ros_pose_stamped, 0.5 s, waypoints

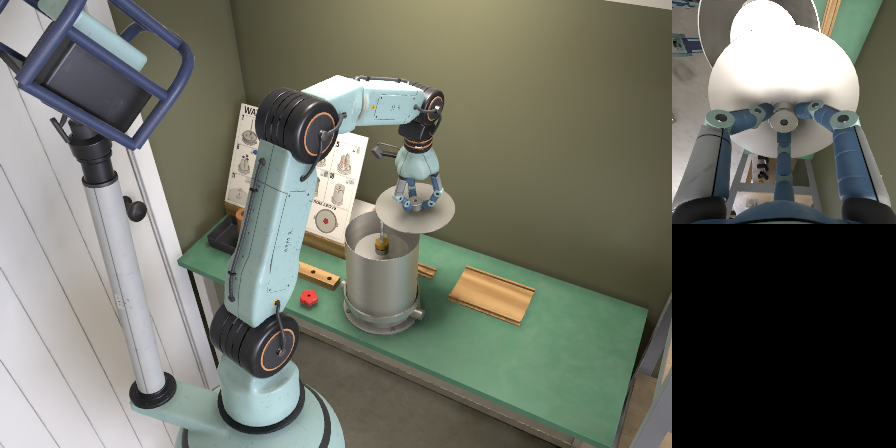R 445 -174 340, 0 0 -100, 84 -54 0, 27, tips 0 -22 145, 19 11 146, -19 11 146. Base. Camera -605 -400 1203, 70 28 -65, 33 -94 -5
pose: {position: {x: 0.4448, y: -0.1737, z: 0.3395}, orientation: {x: 0.879, y: 0.477, z: 0.002, w: 0.002}}
gripper: {position: 0.0274}
thumb: {thumb_x: 0.0000, thumb_y: -0.0216, thumb_z: 0.1454}
index: {index_x: 0.0189, index_y: 0.0111, index_z: 0.1458}
middle: {middle_x: -0.0186, middle_y: 0.0110, middle_z: 0.1459}
base: {forward: 0.0000, left: 0.0000, turn_left: 0.000}

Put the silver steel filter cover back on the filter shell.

pose: {position: {x: 0.4156, y: -0.1051, z: 0.3275}, orientation: {x: 0.879, y: 0.477, z: 0.001, w: -0.002}}
gripper: {position: 0.0127}
thumb: {thumb_x: 0.0000, thumb_y: 0.0026, thumb_z: 0.1319}
index: {index_x: -0.0115, index_y: -0.0068, index_z: 0.1242}
middle: {middle_x: 0.0106, middle_y: -0.0077, middle_z: 0.1248}
base: {forward: -0.0001, left: 0.0001, turn_left: 0.000}
